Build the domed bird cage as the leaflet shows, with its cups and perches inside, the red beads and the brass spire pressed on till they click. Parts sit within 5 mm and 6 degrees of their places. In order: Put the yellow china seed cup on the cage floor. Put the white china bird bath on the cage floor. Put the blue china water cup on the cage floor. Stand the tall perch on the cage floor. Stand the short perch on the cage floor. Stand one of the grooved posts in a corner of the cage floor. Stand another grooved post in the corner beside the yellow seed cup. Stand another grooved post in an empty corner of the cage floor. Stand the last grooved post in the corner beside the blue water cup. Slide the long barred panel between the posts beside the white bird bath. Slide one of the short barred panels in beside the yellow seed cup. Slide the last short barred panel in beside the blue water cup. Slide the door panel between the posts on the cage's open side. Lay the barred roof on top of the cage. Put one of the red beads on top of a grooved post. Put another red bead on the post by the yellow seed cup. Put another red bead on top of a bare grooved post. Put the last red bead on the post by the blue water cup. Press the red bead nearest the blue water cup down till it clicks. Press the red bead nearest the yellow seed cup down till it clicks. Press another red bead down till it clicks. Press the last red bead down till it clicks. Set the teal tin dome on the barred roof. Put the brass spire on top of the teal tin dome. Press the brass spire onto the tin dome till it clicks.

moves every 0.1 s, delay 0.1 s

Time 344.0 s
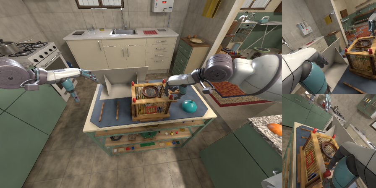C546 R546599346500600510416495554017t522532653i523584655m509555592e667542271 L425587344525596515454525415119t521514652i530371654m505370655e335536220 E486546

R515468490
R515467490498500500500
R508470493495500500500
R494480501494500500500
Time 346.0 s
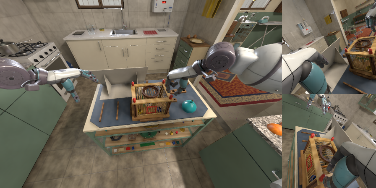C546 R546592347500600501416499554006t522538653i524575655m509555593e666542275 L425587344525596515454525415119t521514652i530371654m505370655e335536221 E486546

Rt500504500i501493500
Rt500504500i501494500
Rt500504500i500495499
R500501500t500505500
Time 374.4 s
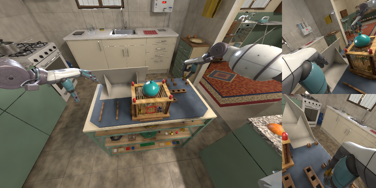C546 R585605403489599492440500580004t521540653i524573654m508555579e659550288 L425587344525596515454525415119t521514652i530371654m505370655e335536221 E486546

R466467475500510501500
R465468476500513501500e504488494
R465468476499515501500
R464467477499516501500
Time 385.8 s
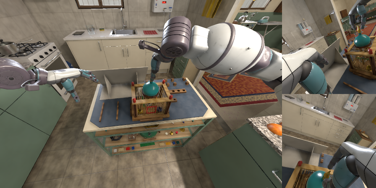C546 R517574361484599504514498599018t521531653i523585655m509554590e634546318 L425587344525596515454525415119t521514652i530371654m505370655e335536221 E486546

hold
R500490500t500498500i499502500
R500479500t500495500i499505500
R501472500t500491500i499508500
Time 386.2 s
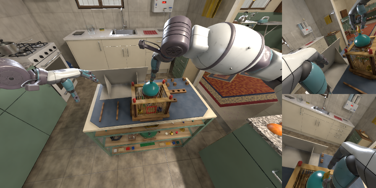C546 R517573361484599504514498599019t521531653i523585655m509555593e634546318 L425587344525596515454525415119t521514652i530371654m505370655e335536221 E486546

R504470499t500489500i499510500e499484501
R515470495t500489500i499511500
R527472491t501489500i500511500
R539477488t500489500i500511500
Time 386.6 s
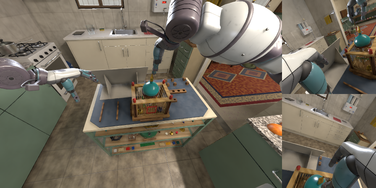C546 R520560360484599504514498599036t521519653i521597655m509555593e635540317 L425587344525596515455525415119t521514652i530371654m505370655e335536221 E486546

R545481486t500492500
R548486486i500504500
R548491487
R548497487
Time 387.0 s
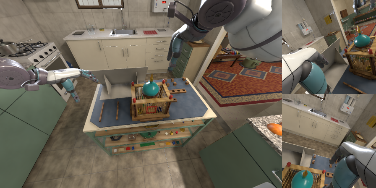C546 R538552355484599504514498599052t521508653i521607655m509555593e649537302 L425587344525596515454525415119t521514652i530371654m505370655e335536221 E486546

R549502488
R549507489500500500500
R548512489
R544517490
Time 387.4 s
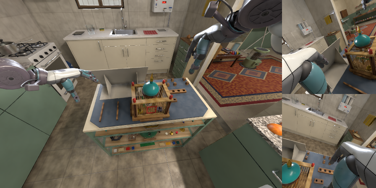C546 R559552349485599504514498599053t521508653i521608655m509555593e665536277 L425587344525596515455525415119t521514652i530371654m505370655e335536221 E486546

R538520491
R525521494e511497459
R512519497
R504511500
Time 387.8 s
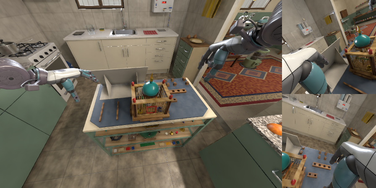C546 R575560346485599504514498599053t521508653i521608655m509555593e673534253 L425587345525596515454525415119t521514652i530371654m505370655e334536221 E486546

hold
hold
hold
hold
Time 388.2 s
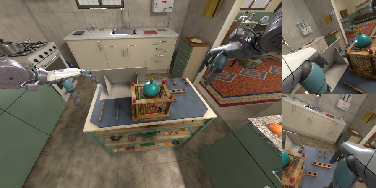C546 R576563345485599504514498599053t521508653i521608655m509555593e674534250 L425587344525596515454525415119t521514652i530371654m505370655e335536221 E486546

hold
hold
hold
hold
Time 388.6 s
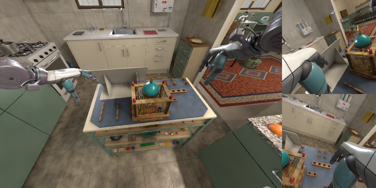C546 R576563345485599504514498599053t521508653i521608655m509555593e674534250 L425587344525596515454525415119t521514652i530371654m505370655e335536221 E486546

hold
hold
hold
hold
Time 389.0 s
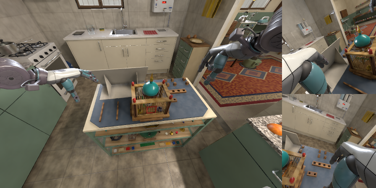C546 R576563345485599504514498599053t521508653i521608655m509555593e674534250 L425587344525596515454525415119t521514652i530371654m505370655e335536221 E486546

done
